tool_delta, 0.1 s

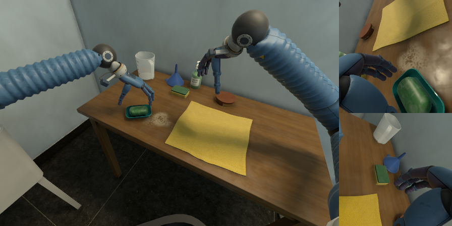R 168 312 528, 0 100 0, -30 0 95, 116, tips 15 -27 139, 23 111 142, 6 111 142, -11 111 137. L -142 454 556, -6 100 -1, -99 -6 -16, 116, tips 15 27 138, 23 -111 142, 6 -111 142, -10 -112 138. Camera 1288, 3 68 74, 100 -4 0

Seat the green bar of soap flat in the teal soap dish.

R500500500500500500500 L504508465500500500500t500500500i500501500m500500500r499501500
